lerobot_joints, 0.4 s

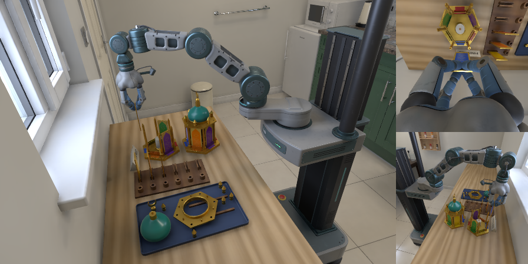R joints 24 -5 43 50 -3 87 -60, 678 -224 258, -1 1 -100, 72 70 0, 6, tips 0 -12 156, 12 0 156, 0 12 156, -12 0 156. Torso joints 583. Base. Camera 664 800 730, -20 -82 -54, -96 28 -7
{"j1.pos": 23.8, "j2.pos": -4.6, "j3.pos": 43.1, "j4.pos": 50.4, "j5.pos": -3.1, "j6.pos": 86.9, "j7.pos": -60.4, "grip.pos": 4, "thumb_x.pos": 0.0, "thumb_y.pos": -12.5, "thumb_z.pos": 155.9, "index_x.pos": 12.1, "index_y.pos": 0.0, "index_z.pos": 156.0, "middle_x.pos": 0.0, "middle_y.pos": 12.2, "middle_z.pos": 155.7, "ring_x.pos": -11.8, "ring_y.pos": 0.0, "ring_z.pos": 155.9, "t1.pos": 582.5, "forward.pos": 0.0, "left.pos": 0.0, "turn_left.pos": 0.0}

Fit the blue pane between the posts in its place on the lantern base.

{"j1.pos": 25.8, "j2.pos": -6.5, "j3.pos": 43.1, "j4.pos": 66.9, "j5.pos": -0.3, "j6.pos": 70.0, "j7.pos": -63.1, "grip.pos": 0, "thumb_x.pos": 0.0, "thumb_y.pos": 0.6, "thumb_z.pos": 148.7, "index_x.pos": -8.3, "index_y.pos": 0.0, "index_z.pos": 143.3, "middle_x.pos": 0.0, "middle_y.pos": -8.4, "middle_z.pos": 142.9, "ring_x.pos": 8.9, "ring_y.pos": 0.0, "ring_z.pos": 142.3, "t1.pos": 582.6, "forward.pos": 0.0, "left.pos": 0.0, "turn_left.pos": 0.0}
